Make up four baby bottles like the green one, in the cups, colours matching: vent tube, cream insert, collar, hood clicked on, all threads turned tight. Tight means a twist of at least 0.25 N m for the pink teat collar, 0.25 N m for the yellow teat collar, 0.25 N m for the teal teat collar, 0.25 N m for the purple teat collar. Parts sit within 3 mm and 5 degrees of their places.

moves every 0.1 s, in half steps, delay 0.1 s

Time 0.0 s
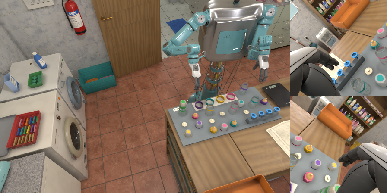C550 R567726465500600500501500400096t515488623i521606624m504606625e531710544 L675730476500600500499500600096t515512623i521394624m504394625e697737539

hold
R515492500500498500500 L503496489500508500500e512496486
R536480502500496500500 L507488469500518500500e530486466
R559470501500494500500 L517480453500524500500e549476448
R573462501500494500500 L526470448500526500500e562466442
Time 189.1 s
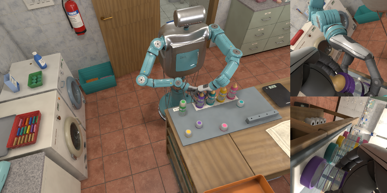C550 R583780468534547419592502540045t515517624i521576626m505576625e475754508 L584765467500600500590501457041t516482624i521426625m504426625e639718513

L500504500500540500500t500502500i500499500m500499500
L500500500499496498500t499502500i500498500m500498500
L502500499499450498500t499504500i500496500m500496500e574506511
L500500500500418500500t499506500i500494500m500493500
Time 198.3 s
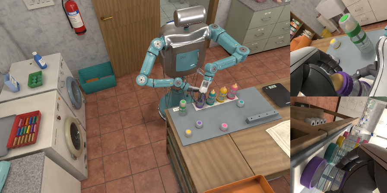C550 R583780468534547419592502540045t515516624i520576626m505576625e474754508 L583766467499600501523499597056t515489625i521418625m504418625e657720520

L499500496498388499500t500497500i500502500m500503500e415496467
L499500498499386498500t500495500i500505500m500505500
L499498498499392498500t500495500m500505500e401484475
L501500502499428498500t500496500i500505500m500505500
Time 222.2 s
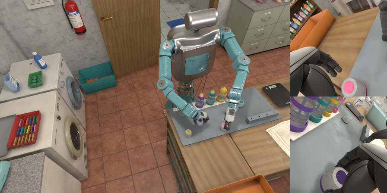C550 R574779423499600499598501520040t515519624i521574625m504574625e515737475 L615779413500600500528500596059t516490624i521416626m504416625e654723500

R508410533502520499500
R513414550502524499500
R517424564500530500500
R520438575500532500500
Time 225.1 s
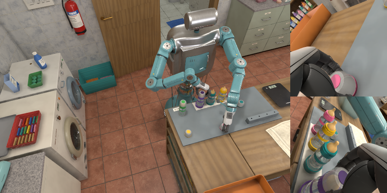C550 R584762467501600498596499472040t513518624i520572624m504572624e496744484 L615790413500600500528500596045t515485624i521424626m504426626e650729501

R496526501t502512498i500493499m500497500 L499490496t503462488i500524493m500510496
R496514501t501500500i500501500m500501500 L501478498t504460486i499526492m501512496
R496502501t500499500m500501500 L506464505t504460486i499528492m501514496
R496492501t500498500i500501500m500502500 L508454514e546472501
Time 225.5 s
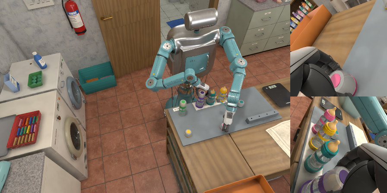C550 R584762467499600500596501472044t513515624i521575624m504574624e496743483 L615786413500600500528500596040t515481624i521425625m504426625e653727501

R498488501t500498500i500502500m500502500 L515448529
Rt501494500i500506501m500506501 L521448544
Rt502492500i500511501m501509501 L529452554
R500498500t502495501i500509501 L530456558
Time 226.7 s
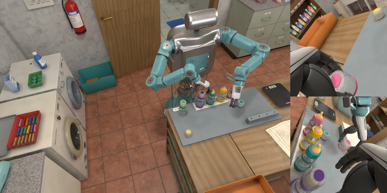C550 R579747458499600500594501467059t515510624i521584625m504584625e495735480 L632760448500600499528501596040t515481624i522426625m504426625e696713521

R455548418500530500500 L534470565e546484549
R456548417500534500500 L534470565
R460544422498538501500 L532468564
R462542428498538501500 L534470565
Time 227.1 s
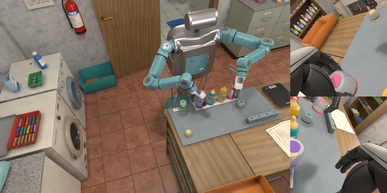C550 R569758438499600501582501443059t515510624i521584625m504584625e491738483 L640753464500600499527501596040t515481624i522426625m504426625e705710532

R462542430498538501500 L533470563
R462544428498538501500 L531472562
R458548423500536500500 L527478555
R457550419500534500500 L524486547
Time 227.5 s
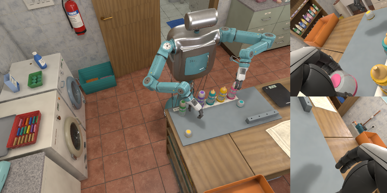C550 R561766424499600501566501425059t515510624i521584625m504584625e492740484 L646747476500600499528501596040t515481624i522426625m504426625e711708544

R460550422498528501500 L519496534
R465546431498520501500 L513504523
R472538450498514501500 L506512513
R484528467498508501500 L501516504
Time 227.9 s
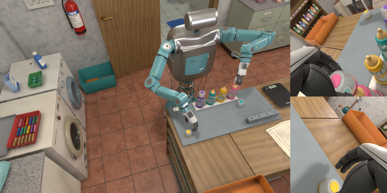C550 R553776408499600501551501414059t515510624i521584625m504584625e496742483 L649747482500600500527500596040t515481624i522426625m504426625e714708550

R493516483 L500512500
hold
hold
hold
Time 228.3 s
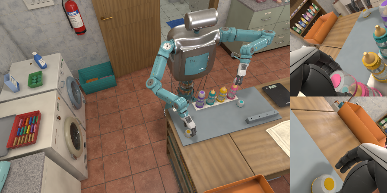C550 R552779405499600501549501413059t515510624i521584625m504584625e497742482 L649749483500600500528500596040t515481624i522426625m504426625e714709551

R500514500e498498501 L500520500t505459485
R500528500 L500540500
R500538500 L500548500
R500544500t500503500i500497500m500498500 L500544500
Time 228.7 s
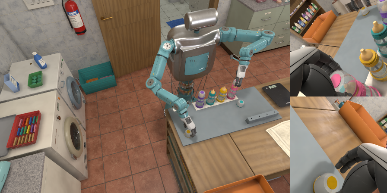C550 R552784405499600501549501413059t515510624i521584625m505584625e497743483 L649756483500600500528500596040t515481624i522426625m504426625e714711551

R500540500t500506500i500495500m500495500 L500536500
R500530500 L500528500
R500516500t500505500i500495500m500495500 L502524499
Rt500504500i500495500m500495500 L502530501
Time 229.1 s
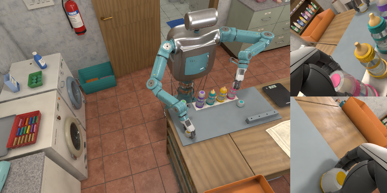C550 R551790405499600500549501413048t515515624i521579625m505579625e498745484 L649760483500600499528501596040t515481624i522426625m504426625e714714551

Rt500504500i500495500m500495500 L502538501e501508502
Rt500504500i500495500m500495500 L501544502e500508500
Rt500507499i500496499m500499499
R501500498t502523495i500486497m500494498 Lt503468491i499520495m500510498
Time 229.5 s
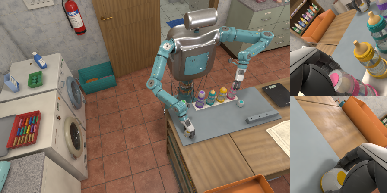C550 R551790405499600500549501413043t515517624i521574625m505575625e498745484 L649762482500600498528502596040t514481624i522427625m504427624e714714552

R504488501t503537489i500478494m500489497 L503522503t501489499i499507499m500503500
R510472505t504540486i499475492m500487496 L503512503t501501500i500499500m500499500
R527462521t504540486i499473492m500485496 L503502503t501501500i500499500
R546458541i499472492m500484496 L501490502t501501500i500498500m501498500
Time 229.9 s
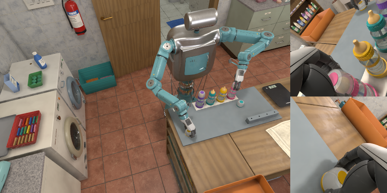C550 R555784409499600500549501413040t515520624i521574625m504575625e497744484 L649762483500600500528500596044t515484624i522424625m504426624e714713551

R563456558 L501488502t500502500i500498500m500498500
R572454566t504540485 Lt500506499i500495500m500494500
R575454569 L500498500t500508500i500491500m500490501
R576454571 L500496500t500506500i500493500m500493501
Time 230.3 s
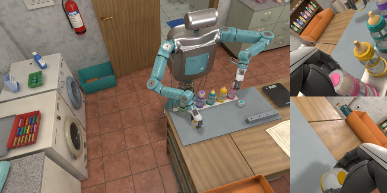C550 R570774423499600500549501413039t515519624i522573626m504575625e499745483 L649761483500600500528500596058t515490624i522417625m504418625e714713551

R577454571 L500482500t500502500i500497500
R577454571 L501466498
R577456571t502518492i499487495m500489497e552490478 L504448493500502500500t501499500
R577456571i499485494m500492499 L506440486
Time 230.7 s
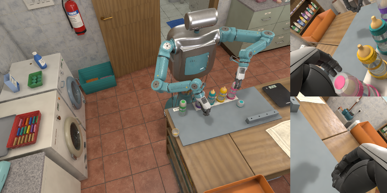C550 R587764439499600500549500413000t516549616i521555622m504557620e509744480 L650752482500600500528500596060t515491624i522416625m504416625e714710551

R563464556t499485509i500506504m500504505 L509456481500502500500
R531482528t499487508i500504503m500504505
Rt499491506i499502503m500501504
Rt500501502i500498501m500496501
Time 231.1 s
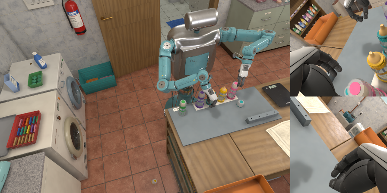C550 R593761444499600500549501413007t515537624i521559625m504559625e516743478 L651748480500600500529500596059t515490624i522416625m504416625e714708550

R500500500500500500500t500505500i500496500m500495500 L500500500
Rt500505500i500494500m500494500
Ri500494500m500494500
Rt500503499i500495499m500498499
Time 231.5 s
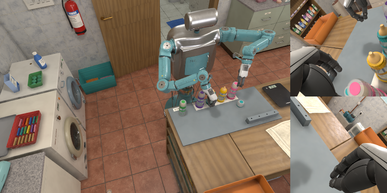C550 R593761444499600500549501413000t515542625i521554626m504553626e516743478 L651748480500600500529500596059t515490624i522416625m504416625e714708550

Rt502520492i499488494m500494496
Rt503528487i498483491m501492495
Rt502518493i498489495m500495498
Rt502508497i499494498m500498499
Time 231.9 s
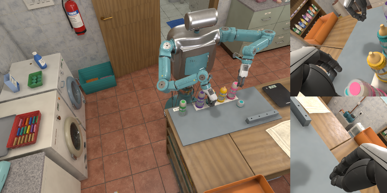C550 R593761444499600500549501413000t514546623i521552625m504551625e516743478 L651748480500600500529500596059t515490624i522416625m504416625e714708550

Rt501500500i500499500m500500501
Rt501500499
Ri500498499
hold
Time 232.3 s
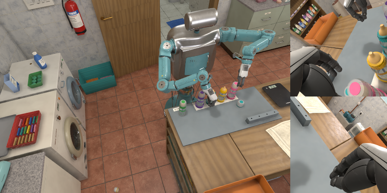C550 R593761444499600500549501413000t514544623i522553626m504551625e516743478 L651748480500600500529500596059t515490624i522416625m504416625e714708550

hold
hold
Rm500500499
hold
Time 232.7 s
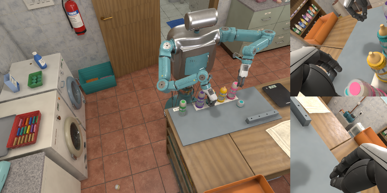C550 R593761444499600500549501413000t514544623i522553625m504551625e516743478 L651748480500600500529500596059t515490624i522416625m504416625e714708550

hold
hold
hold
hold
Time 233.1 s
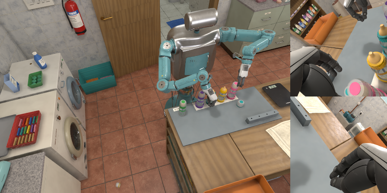C550 R593761444499600500549501413000t514544623i522553625m504551625e516743478 L651748480500600500529500596059t515490624i522416625m504416625e714708550

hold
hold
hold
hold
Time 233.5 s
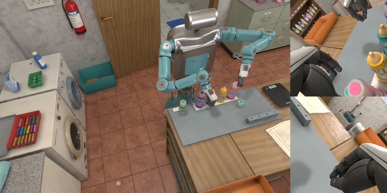C550 R593761444499600500549501413000t514544623i522553625m504551625e516743478 L651748480500600500529500596059t515490624i522416625m504416625e714708550

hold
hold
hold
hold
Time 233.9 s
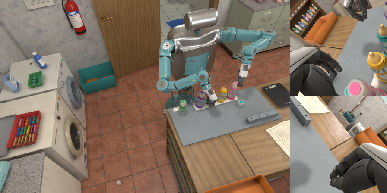C550 R593761444499600500549501413000t514544623i522553625m504551625e516743478 L651748480500600500529500596059t515490624i522416625m504416625e714708550

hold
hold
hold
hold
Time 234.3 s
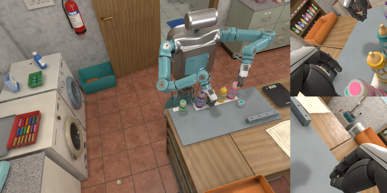C550 R593761444499600500549501413000t514544623i522553625m504551625e516743478 L651748480500600500529500596059t515490624i522416625m504416625e714708550

R500494500499500498500t500498501i500502501m500503501 L504496493
R498488501t500484502i501515502m500516502 L508494485500502500500
R498482501499502498500t500470501i502526501m500523501 L512498476500504500500
R496478499t500469500i500527499m500524500 L517508466500504500500
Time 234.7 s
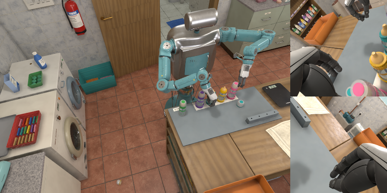C550 R593758444500600500548500412031t514524625i523571627m504569626e516743477 L653748476500600500531500595059t515490624i522416625m504416625e713708549

R494472500500504500500t500479499m500519499 L522518456500506500500
R489468499i498508499 L525524451500510500500
R485466498500506500500 L522536456500512500500
R478466496500508500500t501500500i499500500 L520550463500514500500
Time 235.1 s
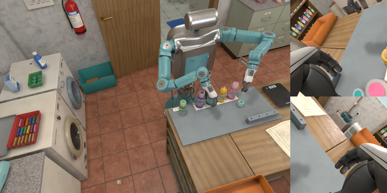C550 R590752444500600500545500411059t514510624i521584626m504583625e516740476 L657753467500600501537499593059t515490624i522416625m504416625e712711546

R476466497500508500500 L516560470498516499500
R476468497500508500500 L510566478498518499500
R477472499501506502500e483474493 L507568488500516500500
R479476498501504502500e476464490 L504566493500512500500
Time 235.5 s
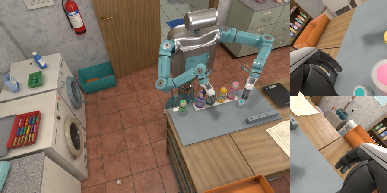C550 R585745443500600500540500409058t515510624i521583626m504584625e514735475 L660767462500600500548500588059t515490624i522416625m504416625e711717544

R482480497500504500500e477468492 L503556495498508501500
R485486498e480478497 L501544498e497510497
R489496499e483484499 L502534499500502500500
R494504500e485490500 L500526500500502500500
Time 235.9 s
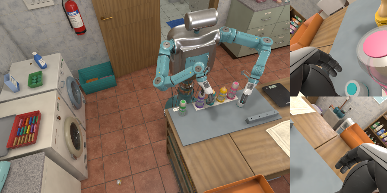C550 R582742443500600500539500408058t515510624i521583626m504584625e509730474 L660777461500600500551500586059t515490624i522416625m504416625e710720543

R496506499e492496500 L498518501
hold
hold
hold
L502512499
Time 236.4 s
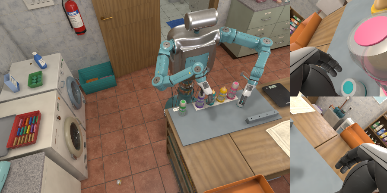C550 R582743443500600500539500408058t515510624i521583626m504584625e508730474 L660779461500600500552500586059t515490624i522416625m504416625e710721543

L502526499
L500538500
L498542501t500496500i499503500m500503500
L499538502t500494500i499505500m500505500
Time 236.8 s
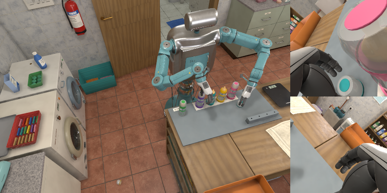C550 R582743443500600500539500408058t515510624i521583626m504584625e508730474 L660785461500600500552500586059t515490624i522416625m504416625e709724542

L500528500i500505500m500505500
L502516499t500495500i500505500m500505500
L500506500t500496500i500505500m500505500
Li500505500m500505500
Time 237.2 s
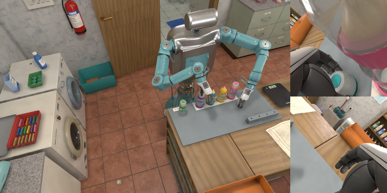C550 R582743443500600500539500408058t515510624i521583626m504584625e508730474 L660790461500600500552500586046t516484624i521423625m504423625e709726542

Lt500501500i500505500m500505500
Lt500498500i500501500m500501500
L500496500t500489499i500505499m500502499
L500480500t501481497i500508498m500503498
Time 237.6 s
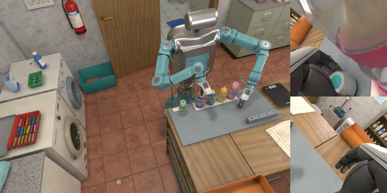C550 R582743443500600500539500408058t515510624i521583626m504584625e508730474 L660790461500600500552500586044t515485624i521425625m504426626e709725542

L500462500t501481497i500510498m500505498
L496440501t501481497i499512498m500507499
L492422502
L482408503e506458498
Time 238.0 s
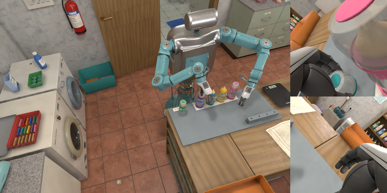C550 R582743443500600500539500408058t515510624i521583626m504584625e508730474 L660778462500600500552500586041t515481624i521425625m504425626e710721543

L472402504m501507498
R500500500 L459404508
L447412512
L433422514
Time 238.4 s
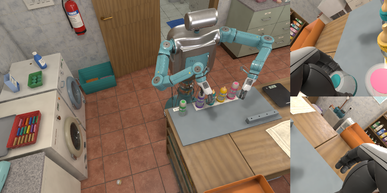C550 R582743443500600500539500408058t515510624i521583626m504584625e508730474 L651758463500600500552500586041t515482624i521426625m504425625e709713540

L421432515
L411444518
L406456520
L404464520e459470446
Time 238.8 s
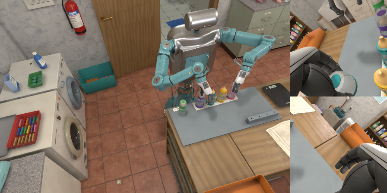C550 R582743443500600500539500408058t515510624i521583626m504584625e508730474 L635746467500600500552500586041t515482624i521426625m504425625e704708530

L402470521
L402480521
L408494519
L427512513
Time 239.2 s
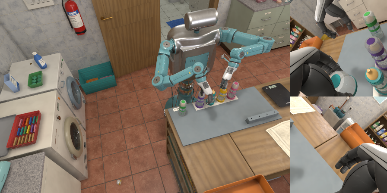C550 R582743443500600500539500408058t515510624i521583626m504584625e508729474 L612741471500600500552500586041t515482624i521426625m504425625e693703518

L451532510
L475540506
L492534502
L500520500
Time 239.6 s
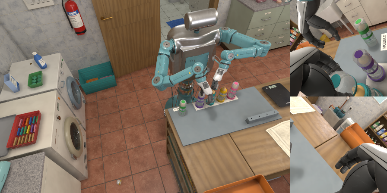C550 R582743443500600500539500408058t515510624i521583626m504584625e508729474 L605748472500600500552500586041t515482624i521426625m504425625e688706514

hold
L500502500
hold
L500504500
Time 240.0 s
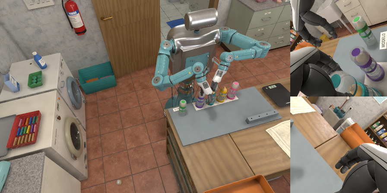C550 R582743443500600500539500408058t515510624i521583626m504584625e508729474 L605749472500600500552500586041t515482624i521426625m504425625e688707514

L500518500e500502500
L500536500
L500546500
L500546500
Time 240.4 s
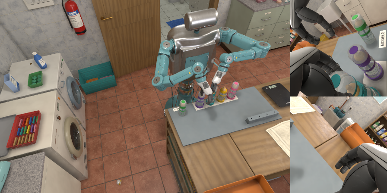C550 R582743443500600500539500408058t515510624i521583626m504584625e508730474 L605755472500600500552500586041t515482624i521426625m504425625e688710514

L500534500
L502520499
hold
L500504500
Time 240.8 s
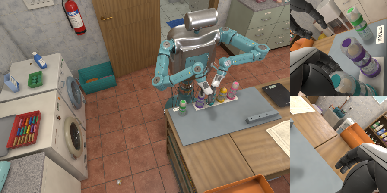C550 R582743443500600500539500408058t515510624i521583626m504584625e508730474 L605760472500600500552500586041t515482624i521426625m504425625e688713514

L500504500
hold
Lt502477494i500514497m500508498
Lt503465488i500523494m500512496
L500506500t504460485i499526492m500514495
L500510500t504459485i499528491m500516495
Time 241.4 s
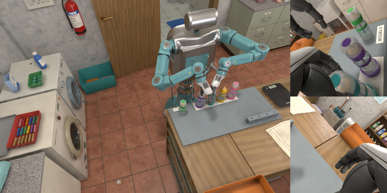C550 R582743443500600500539500408058t515510624i521583626m504584625e508730474 L605760472500600500552500586040t516480624i522426625m504425625e688713514

L500514500
L502520499
L502528499
L502536501
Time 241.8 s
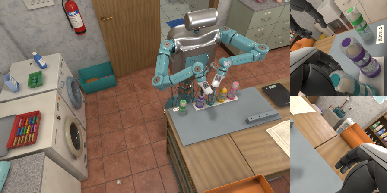C550 R582743443500600500539500408058t515510624i521583626m504584625e508730474 L605761472499600499552501586039t516481624i523427625m503426625e688714514

L502544501
L502542501
L502536501t502468491i498519495m501511498
L502524501t501488498i499506499m501504500
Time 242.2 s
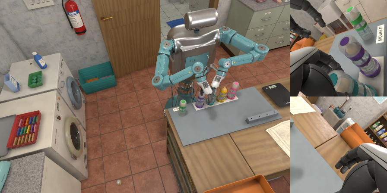C550 R582743443500600500539500408058t515510624i521583626m504584625e508730474 L605762472499600498552502585039t516482624i523428624m503427624e688715514

L502512501t500501500i500499500m500499500
L504502501i500498500m500499500
L502492501t500501500i500498500m500498500
L501488502t500501500i500497500m500498500
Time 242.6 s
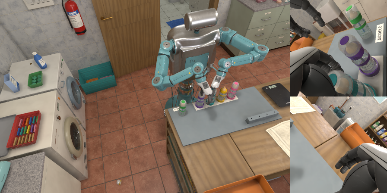C550 R582743443500600500539500408058t515510624i521583626m504584625e508730474 L605761472500600500552500586045t516484624i523425625m503424624e688714514

Lt500506499i500494500m500494500
L500498500t500509500i499491501m500491501
L502498499t500502500i499496501m501496501
L502482499t500504500i499494500m501493500
